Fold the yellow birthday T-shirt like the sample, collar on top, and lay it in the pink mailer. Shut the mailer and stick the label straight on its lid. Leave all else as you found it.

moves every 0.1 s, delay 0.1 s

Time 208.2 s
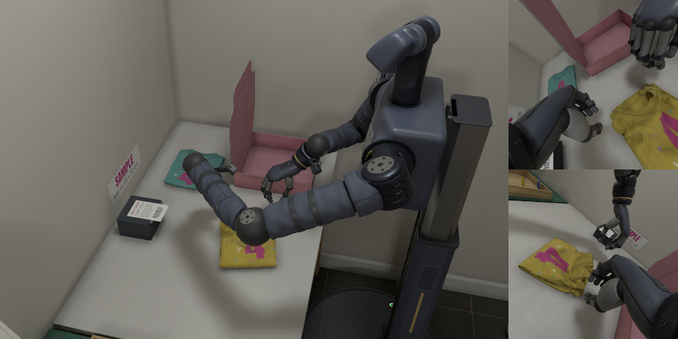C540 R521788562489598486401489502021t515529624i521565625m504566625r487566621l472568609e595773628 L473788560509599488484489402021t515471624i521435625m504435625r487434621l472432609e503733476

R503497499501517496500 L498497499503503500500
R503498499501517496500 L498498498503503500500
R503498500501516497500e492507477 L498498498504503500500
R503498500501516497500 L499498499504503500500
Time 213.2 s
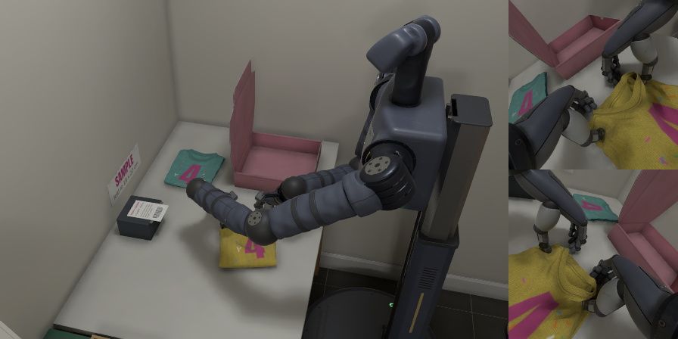C540 R510812562486598487456506590043t514518624i521576625m504575625r487576621l472578609e593782591 L482812562515598488462494408042t515482624i521425625m504425625r487424621l472422609e508744487

hold
Rt501501501
hold
R499502500 L500501500
R499503499 L500502500
R499503499 L501502500
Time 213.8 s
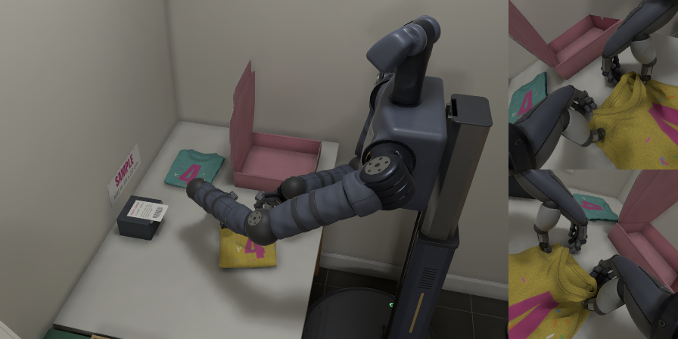C540 R510813562486598487456506590042t515518625i521576625m504575625r487576621l472578609e593782591 L482812562515598488462494408042t515482624i521425625m504425625r487424621l472422609e508744487

R500504500t500500499 L500502499
R500505500 L500502499
L500503500
hold
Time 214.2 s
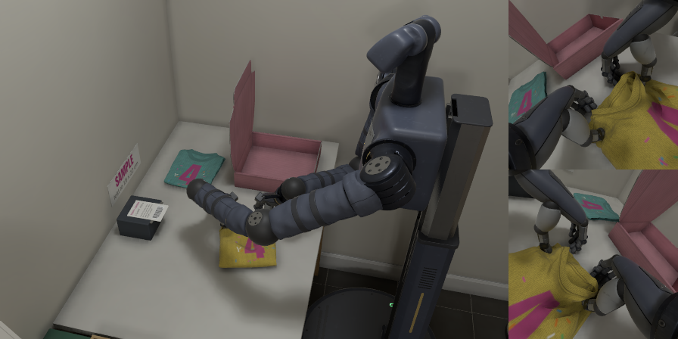C540 R510813562485598486456506590042t515518624i521576625m504575625r487576621l472578609e593782591 L482813562515598488462494408042t515482624i521425625m504425625r487424621l472422609e509744487

R499504500
L500502499
hold
R500504499t500501501 Lt501500500
Rm500501501
hold
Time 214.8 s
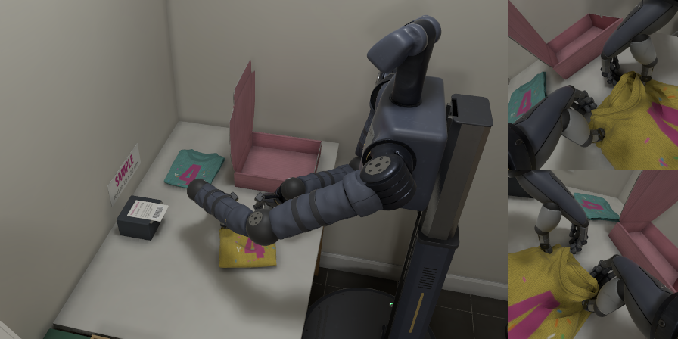C540 R510813562485598486456506590042t515519625i521576625m504575625r487576621l472578609e593782591 L482813562515598487462494408042t515482624i521425625m504425625r487424621l472422609e509744487

hold
Lt501500501
hold
Rt500499500
hold
Rt500505500i500496500m500495500r500496500l500494500 Lt500494500i500504500m500505500r500505500l500506500
hold
Ri500496500m500495500r500496500l500494500 Lt500494499i500505500m500505500r500505500l500505500
Rt500505500i500496501m500495500r500496500l501495500 Lt500494499i500504500m500505500r500505500l501505500
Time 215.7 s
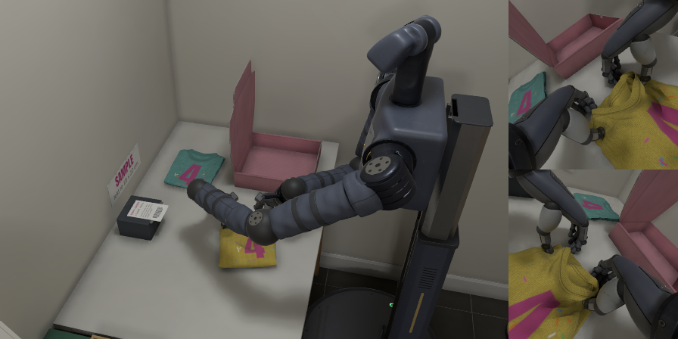C540 R510813561485598486456506590036t515520625i521572625m504571625r487572621l472573609e593782591 L482813561515598487462494408035t515479625i521429625m504429625r487428621l472428609e509744487

Rt500505500m500495500r500496500l501495500 Lt500494499i500504500m500505500r500505500l501505500
Rt500506500i500495500m500495500r500496500l500495500 Li500504500m500505500r500505500l500505500
Rt500503500i500493500m500495500r500496500l500495500 L500503500i500504500m500505500r500505500l500505500
Rt500502500i500493500m500495500r500496500l500495500 Lt499496500i500505500m500505500r500505500l500505500
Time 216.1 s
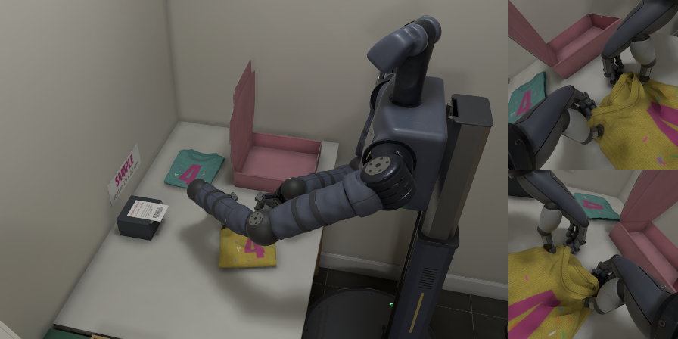C540 R510813561485598486456506590030t515522625i521568626m504565625r488567621l472567609e593782591 L482813561515598487462494408025t516474624i521433625m504435625r487434621l472433609e509744487

Ri500494500m500495500r500496500l500495500 Li500505500m500505500r500505500l500505500
Ri500493500m500495500r500496500l500495500 L500503500t499496500i500505500m500505500r500505500l500505500
Ri500493500m500495500r500496500l500495500 L500504500t499495500i500505500m500505500r500505500l500505500
Ri500493499m500494499r500496500l500495500 Lt499494500i500505500m500506500r500505500l500505500
